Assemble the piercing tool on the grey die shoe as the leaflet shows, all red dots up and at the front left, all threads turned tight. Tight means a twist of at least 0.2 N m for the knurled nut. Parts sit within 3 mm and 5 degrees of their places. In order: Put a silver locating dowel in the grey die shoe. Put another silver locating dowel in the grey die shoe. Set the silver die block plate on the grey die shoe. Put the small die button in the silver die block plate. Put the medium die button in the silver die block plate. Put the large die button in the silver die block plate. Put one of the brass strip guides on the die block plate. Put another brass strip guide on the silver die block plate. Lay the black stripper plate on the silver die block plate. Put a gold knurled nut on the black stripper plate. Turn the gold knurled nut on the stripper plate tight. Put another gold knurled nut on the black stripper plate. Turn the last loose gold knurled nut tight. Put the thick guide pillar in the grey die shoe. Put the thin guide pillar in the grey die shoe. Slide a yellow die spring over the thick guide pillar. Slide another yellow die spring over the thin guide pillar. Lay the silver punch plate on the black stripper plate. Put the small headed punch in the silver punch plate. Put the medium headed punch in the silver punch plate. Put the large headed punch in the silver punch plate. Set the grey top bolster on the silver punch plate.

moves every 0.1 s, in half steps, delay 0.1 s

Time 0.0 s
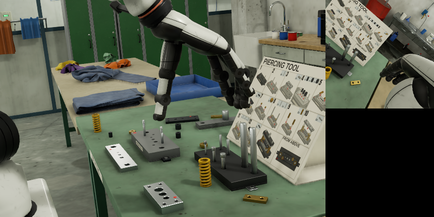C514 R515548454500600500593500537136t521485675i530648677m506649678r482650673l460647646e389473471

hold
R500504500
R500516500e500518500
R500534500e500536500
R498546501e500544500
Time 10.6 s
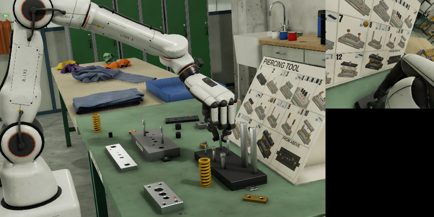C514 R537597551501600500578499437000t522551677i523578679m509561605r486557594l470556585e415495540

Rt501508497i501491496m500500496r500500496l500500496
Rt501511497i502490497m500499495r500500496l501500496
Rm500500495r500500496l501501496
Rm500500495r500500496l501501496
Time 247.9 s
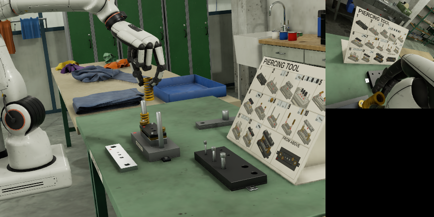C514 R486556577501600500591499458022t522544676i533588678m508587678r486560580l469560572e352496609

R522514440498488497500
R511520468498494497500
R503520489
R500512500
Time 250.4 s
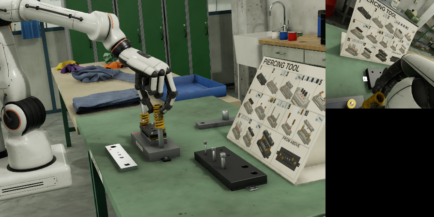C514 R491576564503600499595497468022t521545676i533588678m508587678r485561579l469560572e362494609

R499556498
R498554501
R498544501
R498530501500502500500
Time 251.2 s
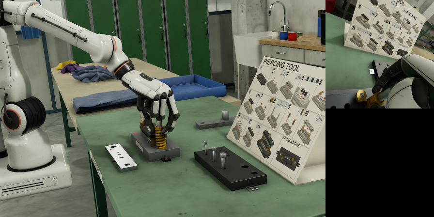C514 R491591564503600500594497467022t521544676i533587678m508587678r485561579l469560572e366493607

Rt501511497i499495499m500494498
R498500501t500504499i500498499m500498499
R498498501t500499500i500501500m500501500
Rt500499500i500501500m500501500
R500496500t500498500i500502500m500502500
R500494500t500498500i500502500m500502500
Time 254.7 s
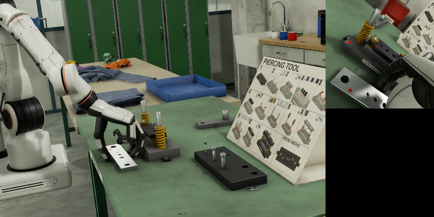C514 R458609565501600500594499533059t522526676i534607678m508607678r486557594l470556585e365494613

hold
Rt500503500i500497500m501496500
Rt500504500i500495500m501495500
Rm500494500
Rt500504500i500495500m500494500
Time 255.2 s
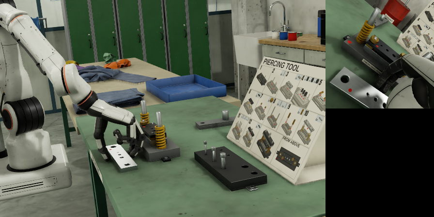C514 R458609565501600500594499533056t522526676i534604678m509604678r486557594l470556585e365494613

Rt500505500i500495500m500494500
Ri500495500m500499500
Rt500505500i500501500
R498506501t500505500i500501500m500501499
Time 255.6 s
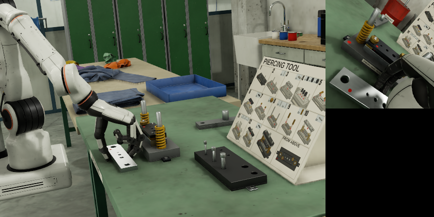C514 R458609565501600500594499533050t522529677i534601678m509600678r486557594l470556585e365494613

Rt500506500
hold
Rt500506500
Rt500507500
hold
Rt500507500
Rt500503499i500498500
Rt501516496i499492498m499493498r500500498l500500498
Rt502529492i498486497m499487496r500500496l501500496
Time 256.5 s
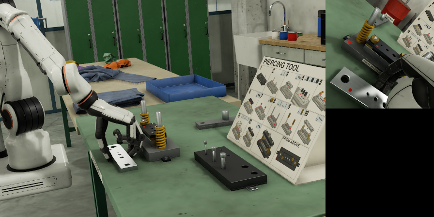C514 R458609565500600500594500533048t522532677i534601678m509601678r486557594l470556584e365494613

Rt503537489i498482496m499484495r500500496
Rr500500496l501501496
Ri498483496r500500496l501501496
Rr500501496
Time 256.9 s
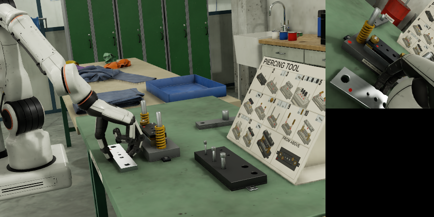C514 R458609565501600500594500533044t521534676i534599678m509600677r486557589l470556580e365494613

Rr500501496l500501497
Rr500501496l500501497
hold
R501502502r500501496l500501497
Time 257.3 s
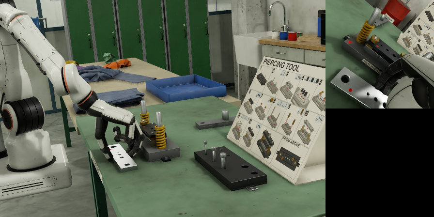C514 R458609565501600500594500533044t521534676i533599678m509600677r486558584l470558575e365494613

R501498502
R503494501
R503488501r499502499l500501499
R503476501
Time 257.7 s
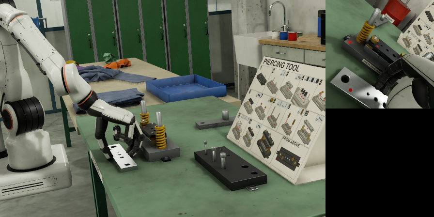C514 R458609565501600500594499533044t521535677i533600678m509600678r486558581l469559573e365494613

R503458501
R508436505m500484494r500502499
R514416512
R525406518
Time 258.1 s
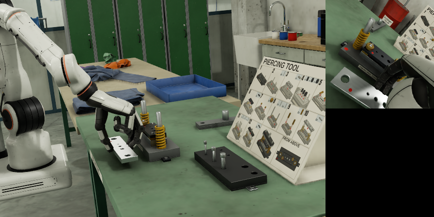C514 R459600566501600500594499533044t521535677i533600678m509600678r486561580l469560572e362494616

R528408520500502500500
R529412522
R530412524
R536416525
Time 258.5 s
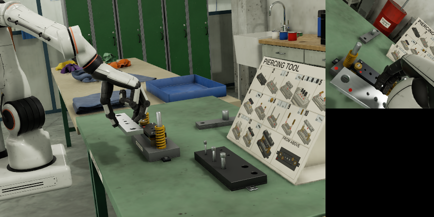C514 R465581571501600499595499532044t521535677i533600678m509600678r486561579l469560572e356496618

R541422529500502500500
R550434538
R556450543502502499500
R556476543502502499500
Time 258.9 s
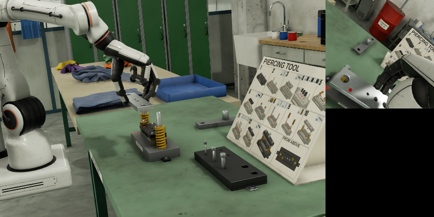C514 R475567578500600499595500531044t521535677i533600678m509600678r486561579l469560572e355495615

R551498539
R530514524
R510518508
R498508501
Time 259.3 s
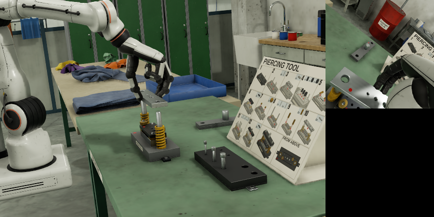C514 R485569585499600499595501530044t521535677i533600678m509600678r486561579l469560572e360494610

R496498498501502497500
hold
hold
hold
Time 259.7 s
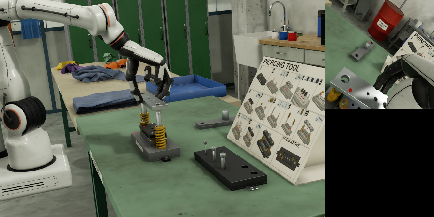C514 R484570585500600500596500530044t521535677i533600678m509600678r486561579l469560572e359494610

hold
R498496501
R498500501499500498500
R498502501
R498502501
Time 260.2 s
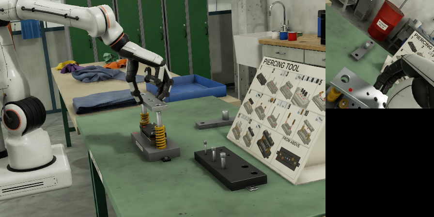C514 R485571585501600499596499530044t521535677i533600678m509600678r486561579l469560572e359494610

R498500501
R498500501
R498502501
R499504498
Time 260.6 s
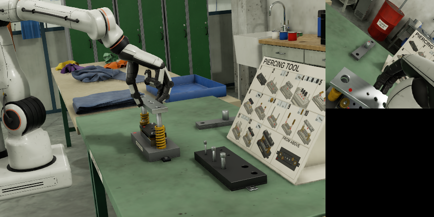C514 R484573586501600499596499530044t521535677i533600678m509600678r486561579l469560572e359494610

R499502498
R498498501
R498494501
hold
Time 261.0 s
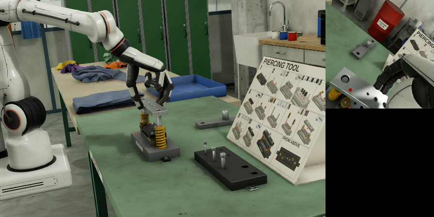C514 R484575586501600499596499530044t521535677i533600678m509600678r486561579l469560572e359494610

hold
R497504499
R497518499
R499528498
R500528500501500497500
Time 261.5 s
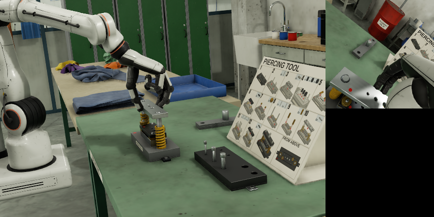C514 R484578585501600499595499530044t521535677i533600678m509600678r486561579l469560572e360494610

R499522498
R497512499
R498502501
R500496500500500500500
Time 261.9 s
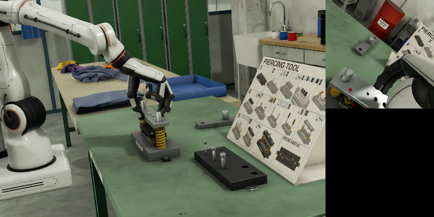C514 R484584585502600500595498530044t521535677i533600678m509600678r486561579l469560572e361494610

hold
hold
R497500499t501518496i499491498m499492497
Rt500499500i500499500m500499500
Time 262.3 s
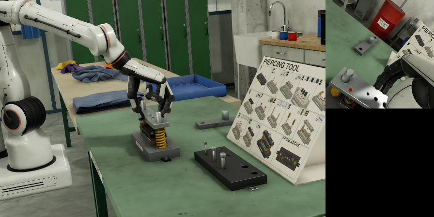C514 R485584585501600500595499530044t521535677i533600678m509600678r486561579l469560572e361494609

R500498500i500501500m500501500
R500496500t500498500i500501500m500501500
Rt500499500i500502500m500502500
R497494499t500498500i500503500m500503500
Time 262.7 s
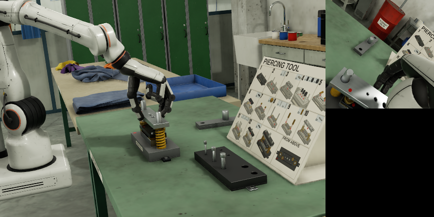C514 R485584585502600500595498530049t521532677i534602678m509602678r486561579l469560572e361494609

R497488499t500493500i500506500m500506500r500497504l501497503
R500480500t500494500i500504500m500504500r500496505l500498504
R500478500m500502500r500497509l501497508
R500480500r500499506l501499505
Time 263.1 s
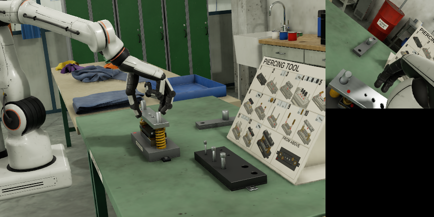C514 R484581585502600500595498530060t521526677i534607678m509607678r486558584l469557576e360494610

hold
R500496500r500500503l500500502
Rt500501500i500499500r500500503l500500502
Rr500500503l500500502
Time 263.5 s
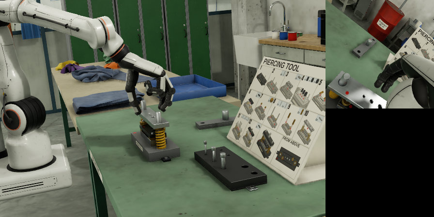C514 R484579585502600500595498530060t521526677i534607678m509607678r486557590l469556581e360494610

Rr500500502l501500502
Rt500496501i499506501m499493497
Rt500483502i496520502m498472481r500500501
Rt500472501i493531500m498462458l500500501
Rt500469499i490533497m501466438r500500501
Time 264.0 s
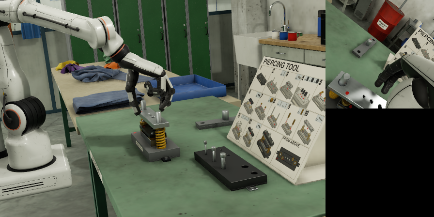C514 R484579585502600500595498530064t521520678i532615680m508596672r486557593l470556583e360494610

Rt500474497i492521496m501483456
Ri497510498l500500501
Ri498502499m501499492
Ri499500500m500500493
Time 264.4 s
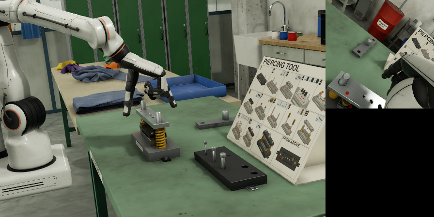C514 R484579585502600500596498530097t521486676i522648676m508561612r486557594l469556584e360494610

Rt500503501i499498501
R500494500t500508502i500494501
R500490500t500511501i500490501
R502484499t500512500i500487500
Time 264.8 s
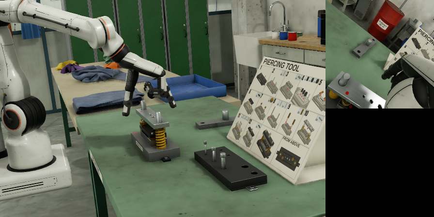C514 R484578585502600500595498530093t521488676i522643678m508562606r486557594l469556585e360494610

R502480496t500510500i500488500
R507478491t500511500i500488500
R511478487t500512500i500487500
R519480482t500511500i500488500
